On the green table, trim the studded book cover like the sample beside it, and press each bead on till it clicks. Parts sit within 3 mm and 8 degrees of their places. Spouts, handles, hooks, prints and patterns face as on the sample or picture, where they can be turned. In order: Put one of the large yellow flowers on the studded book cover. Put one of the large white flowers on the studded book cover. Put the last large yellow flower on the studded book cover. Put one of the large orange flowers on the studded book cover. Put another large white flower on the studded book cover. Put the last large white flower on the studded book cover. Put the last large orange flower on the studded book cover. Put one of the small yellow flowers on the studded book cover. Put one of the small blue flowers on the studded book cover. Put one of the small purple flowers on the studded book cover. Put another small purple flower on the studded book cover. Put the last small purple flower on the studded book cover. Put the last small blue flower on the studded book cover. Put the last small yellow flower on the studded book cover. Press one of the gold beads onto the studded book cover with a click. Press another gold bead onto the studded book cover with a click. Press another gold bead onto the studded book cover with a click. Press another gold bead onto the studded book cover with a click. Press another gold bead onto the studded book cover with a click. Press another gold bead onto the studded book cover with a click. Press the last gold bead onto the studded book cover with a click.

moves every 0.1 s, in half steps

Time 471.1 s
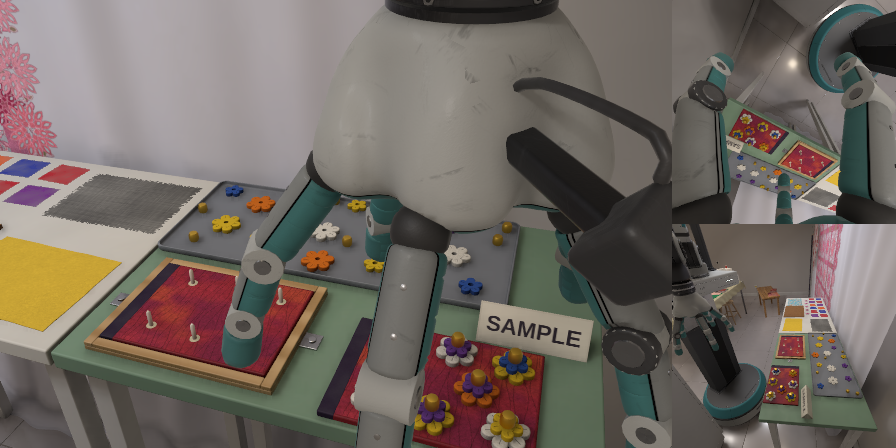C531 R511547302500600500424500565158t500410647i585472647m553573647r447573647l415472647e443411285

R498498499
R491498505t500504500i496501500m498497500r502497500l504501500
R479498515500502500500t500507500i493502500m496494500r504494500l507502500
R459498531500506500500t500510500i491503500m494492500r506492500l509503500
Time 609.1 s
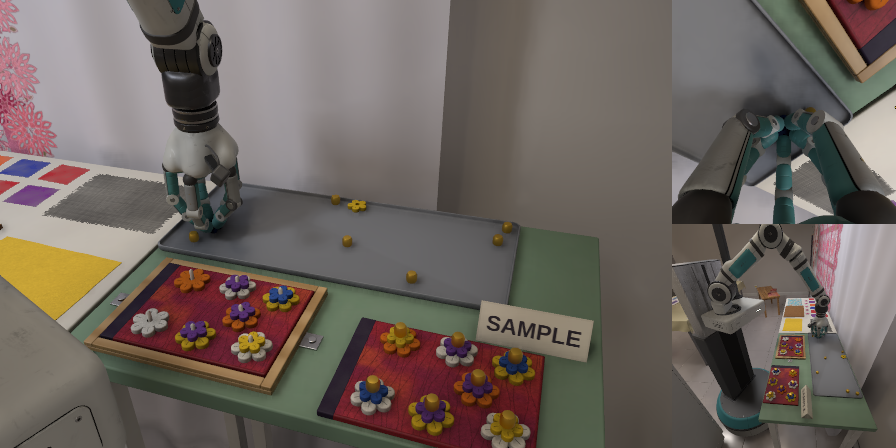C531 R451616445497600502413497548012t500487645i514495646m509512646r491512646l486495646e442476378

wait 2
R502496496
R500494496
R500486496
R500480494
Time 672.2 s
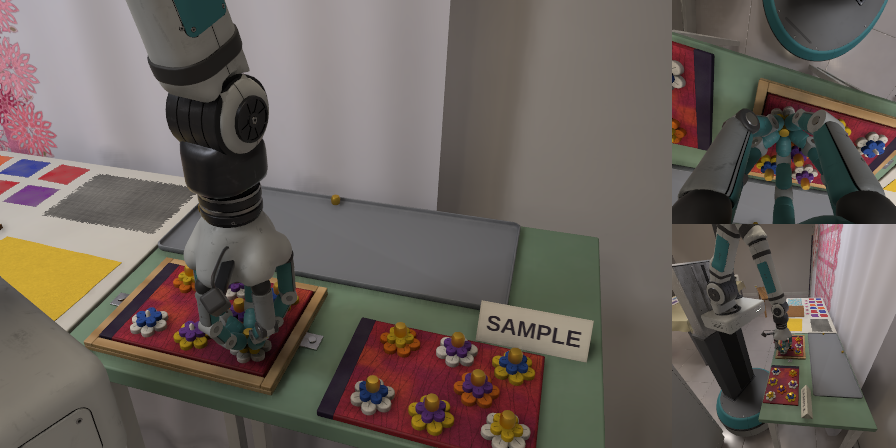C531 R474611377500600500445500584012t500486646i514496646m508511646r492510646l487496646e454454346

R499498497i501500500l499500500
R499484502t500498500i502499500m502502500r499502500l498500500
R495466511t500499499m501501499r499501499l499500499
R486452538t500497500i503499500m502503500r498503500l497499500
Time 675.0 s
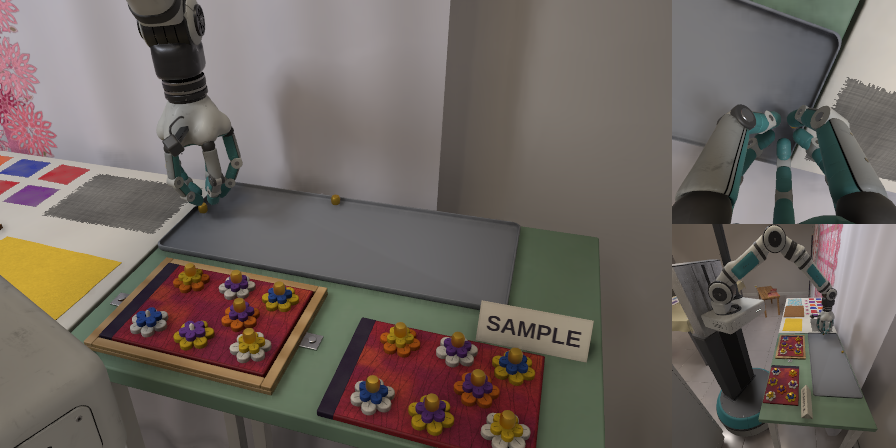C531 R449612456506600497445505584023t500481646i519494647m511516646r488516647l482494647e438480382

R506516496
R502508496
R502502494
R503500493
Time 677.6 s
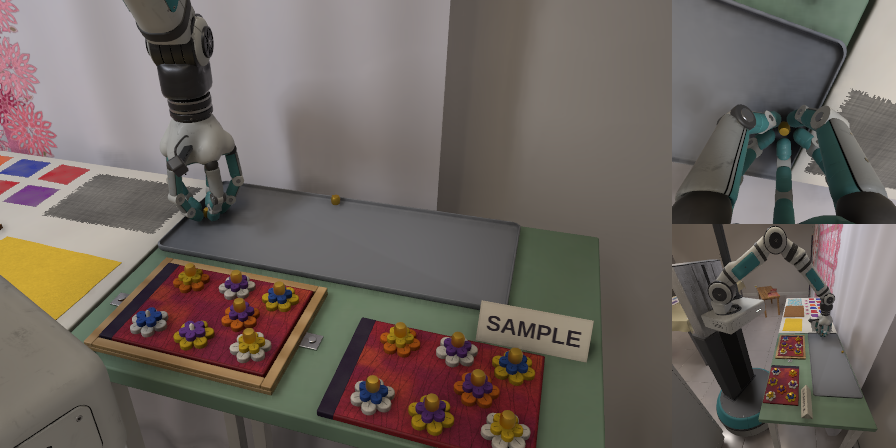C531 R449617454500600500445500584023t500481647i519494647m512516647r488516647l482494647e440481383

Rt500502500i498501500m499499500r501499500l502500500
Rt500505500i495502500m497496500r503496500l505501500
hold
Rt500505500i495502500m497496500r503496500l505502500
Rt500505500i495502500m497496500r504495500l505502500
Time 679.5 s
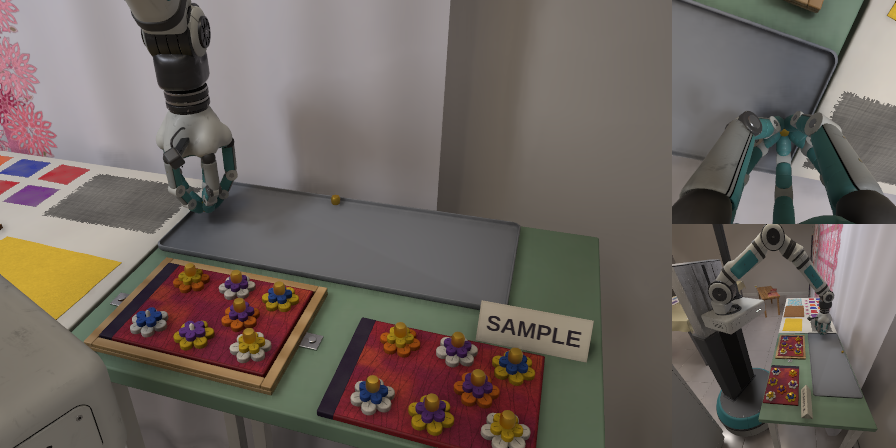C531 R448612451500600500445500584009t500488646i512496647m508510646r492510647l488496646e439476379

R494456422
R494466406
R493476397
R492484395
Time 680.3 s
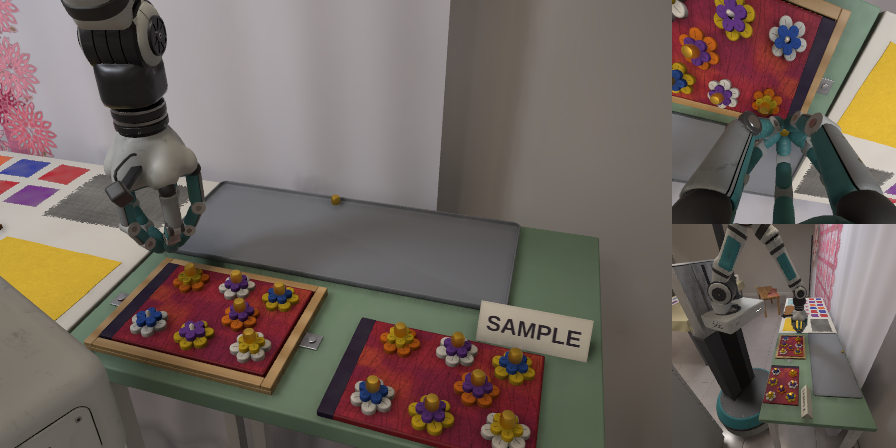C531 R445603409500600501445500584009t500488646i512496647m508510646r492510647l488496646e437455354

R493508404
R493512413
R495514435
R496514457
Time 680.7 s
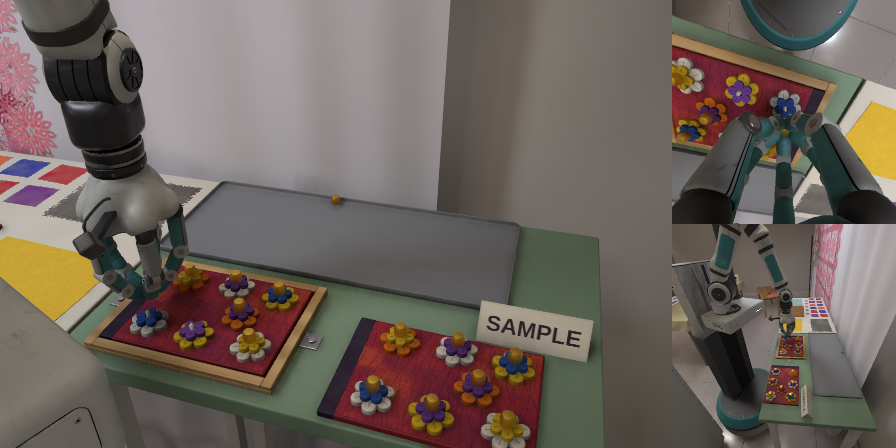C531 R443606391500600501445500584009t500488646i512496647m508510646r492510647l489496646e436451348

R498508480
R500502494
hold
hold
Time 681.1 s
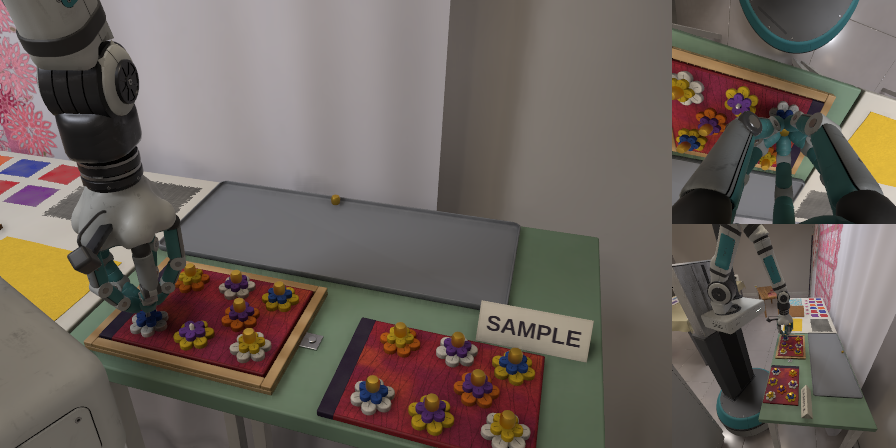C531 R443607389500600500445500584009t500488646i512496647m508510646r492510647l489496646e436451348

R501504498t500509495i486505491m492489492r510488491l514504491
R501508498t500514492i480507486m488483487r513483486l521506486
R501508498t500514491i479507485m487483486r514482485l521506485
R501506498t500514491l521506485
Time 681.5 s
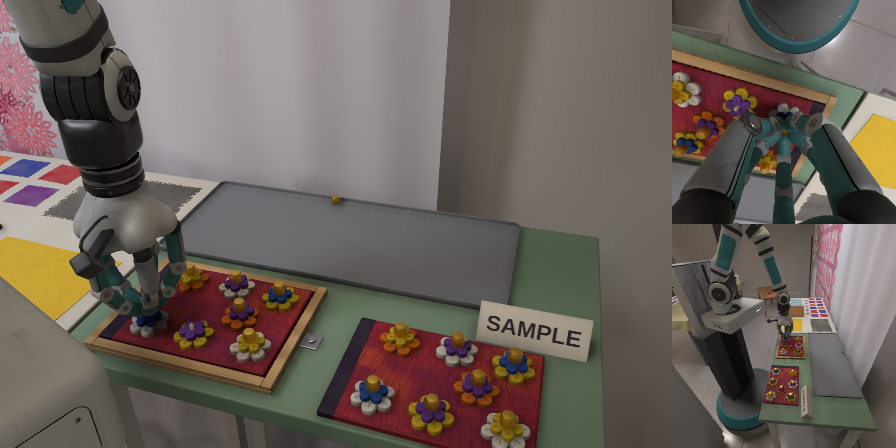C531 R443609389500600500445500584008t500489646i511497646m508510646r493509646l489496646e437452350

R501506498t500513492i481506487m489485488r513484487l519505487
R501506498t500508495i486505491m492489492r509489491l513503491
R501504498t500504498i492503496m496494497r506494496l508502496
Rt500503498i493502496m497495497r505495496l507501496
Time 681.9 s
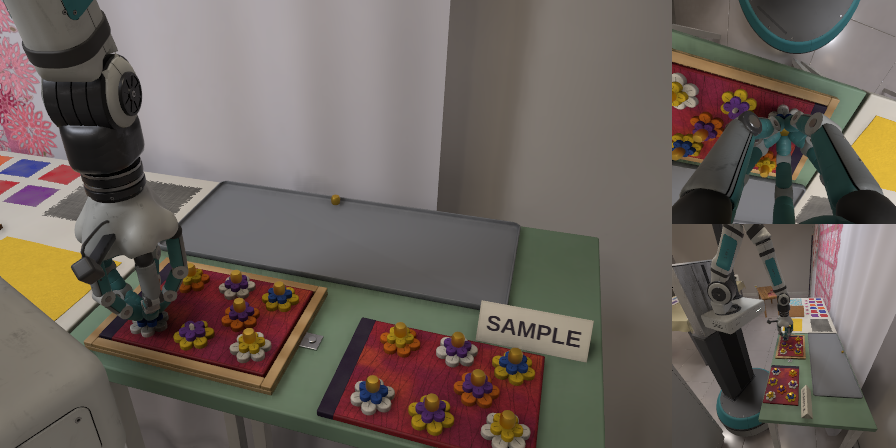C531 R443610389500600500445500584009t500488646i512496647m508510646r492510647l489496646e437453351

hold
Rt500505497i491503495m495494496r506494495l508502495
Rt500506497i490504494m494493495r507492495l509503495
Rt500507496i488504493m493492494r507492494l511503494
R501502498t500508496i487504492m493491493r508491493l512504493
R501506498t500509495i486505491m492490492r509489491l513504492
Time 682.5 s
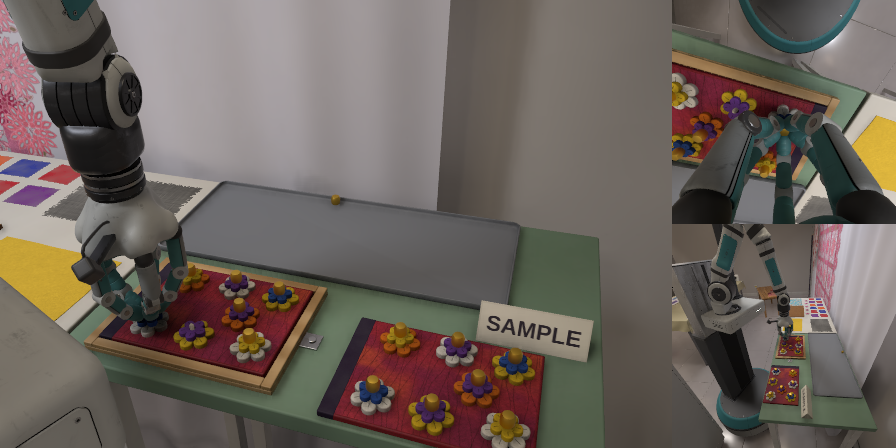C531 R443610389500600500445500584009t500488646i512496646m508510646r493510646l489496646e437453351

R501508498
R501512498t500510494i484505490m491488491r510488490l515505490
R501514498t500511494i483505489m491487491r511487490l516505490
R501518498t500512493i482506488m490486490r511486489l517505489
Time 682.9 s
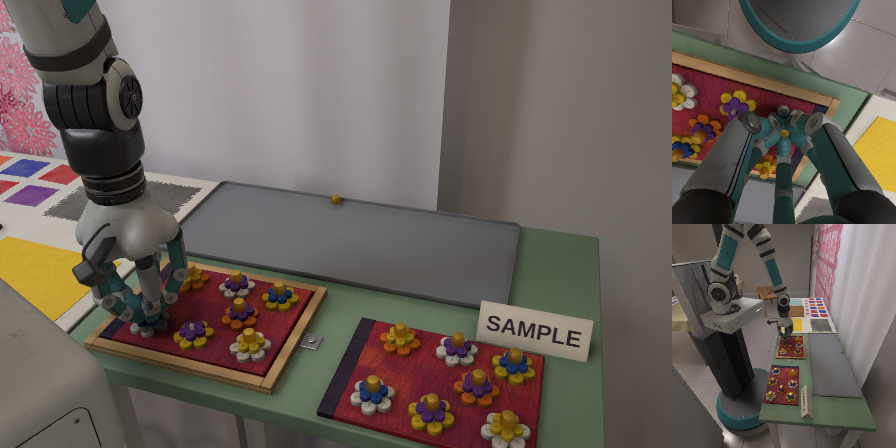C531 R443611389500600500445500584009t500488646i512496646m508510646r493509646l489496646e437453352

R501518498t500513492i481506487m488485488r512485488l518506488
hold
Rt500514492i479507487m487483487r513483487l520507487
Rt500515491i479507486m487483486r513483486l520507486
hold
R501512498
R501504498
R501500498t500508496i489503494m493491494r507491494l511504494
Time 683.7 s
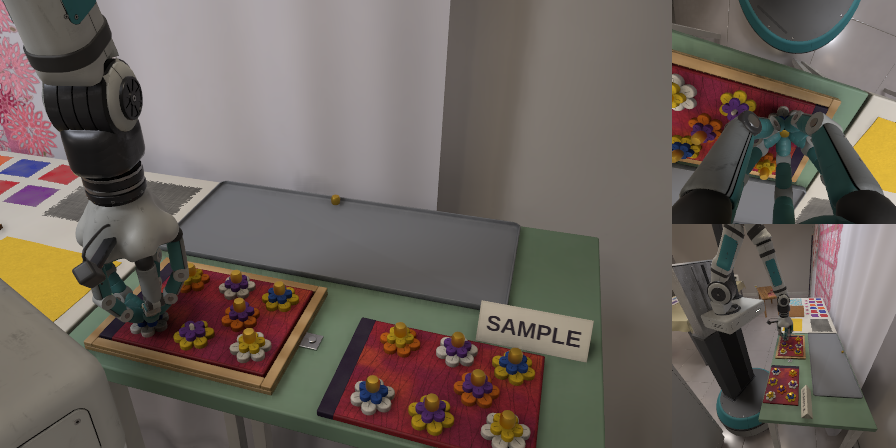C531 R443611389500600500445500584008t500488645i512497646m508510645r493509645l489496645e437454352

Rt500500499i499500500m499500500r500499500l501500500
Rt500499500i501500500m500501500r500501500l499500500
Rr500500499
Rt500499500i500500499m500500499r500500499l500500499
Ri501500499m501501499r499501499l499500499
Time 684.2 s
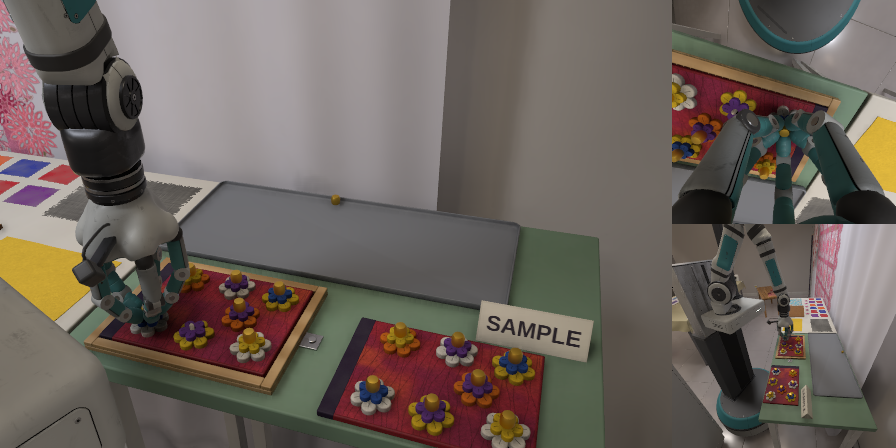C531 R443611389500600500445500584012t500486646i514496646m509511646r491511646l487496646e437453352

hold
hold
R502492501t500498499i502499500m501502500r499502500l498499500
R503474503r499501500
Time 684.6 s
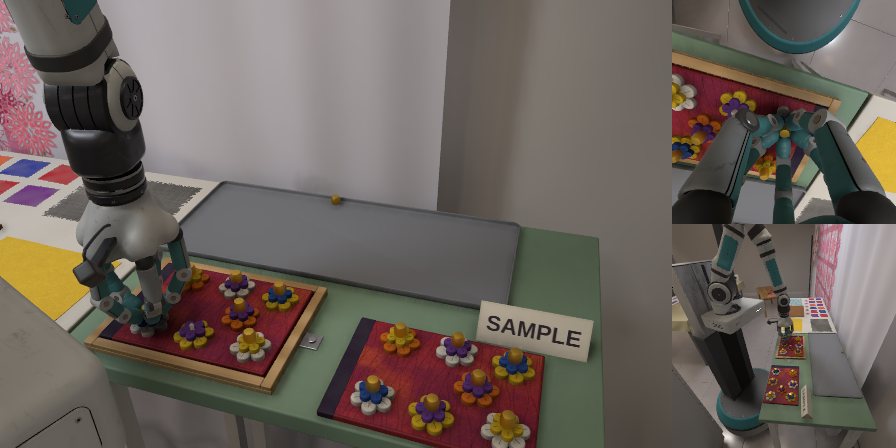C531 R443611389500600500445500584014t500485646i515496646m510512645r491512645l486495645e437453352

R515460517t500497500i502499500m501502500r499502500l498499500
R530452537i502499501m501502501r499502501l497499501
R545454558t500497501i502499501r498503501l497499501
R555464571499498502500i502499501m501502501l497499501
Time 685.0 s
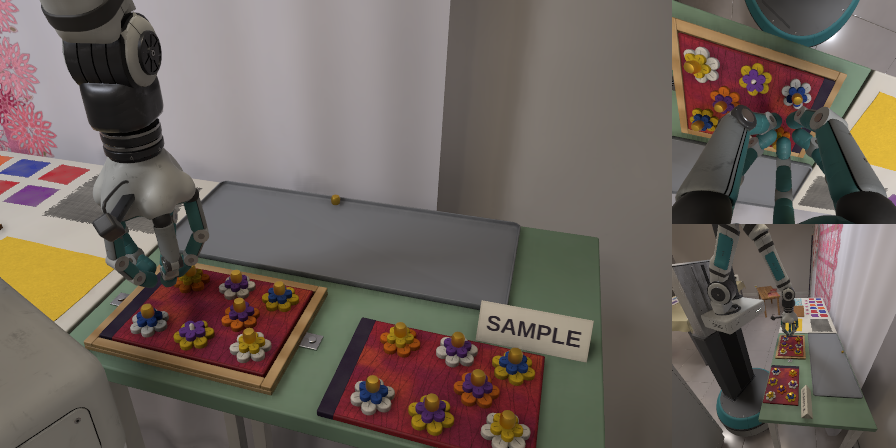C531 R449601397500600500445500584020t500482646i517495646m511514645r489514646l484494646e438451346

R562478580t500498501r499502501
R563488583500498500500
R564492581501496498500l499500500
R564496581
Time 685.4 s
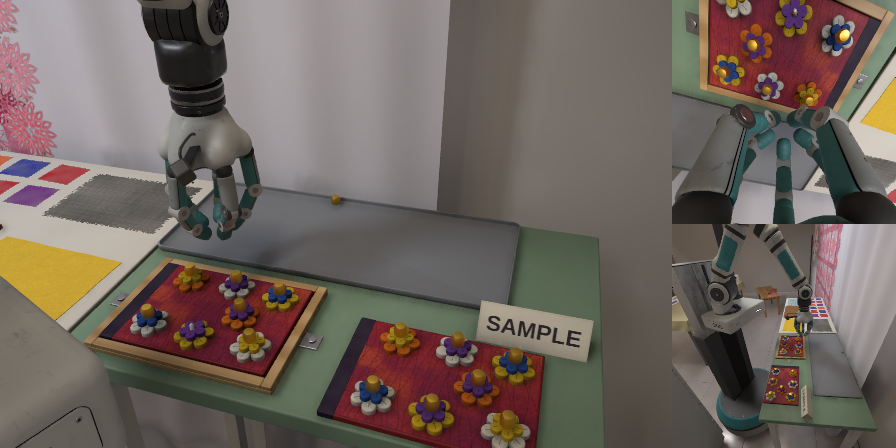C531 R463598415500600499443500582023t500480647i518494647m512515646r488516646l482494646e444456354

R564500581
R563504583501498498500
R563508583
R562510580502498501500
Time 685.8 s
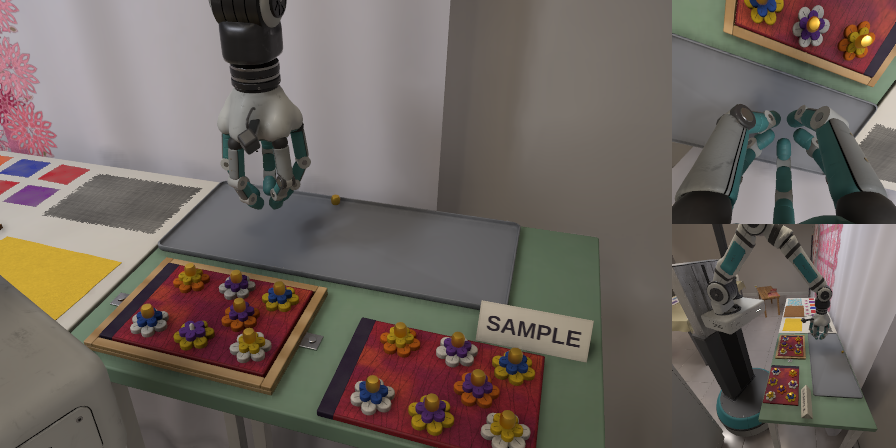C531 R477599434500600499442501582024t500480647i518494647m512516646r488516647l481494646e451465365

R563512578502498501500
R562514580503498499500
R559518577503498499500
R555522571501496498500
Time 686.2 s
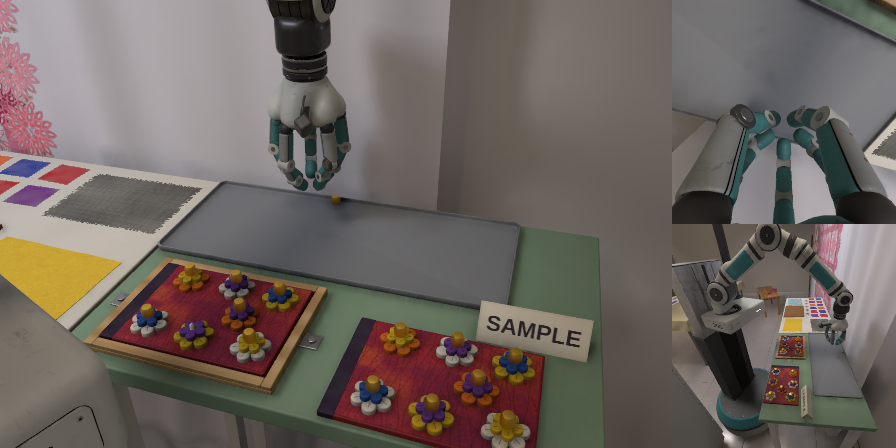C531 R489602449500600499441500581024t500480647i518494647m512516646r488516647l481494646e459479376

R543524557
R529524538
R516516518
Rr494503502
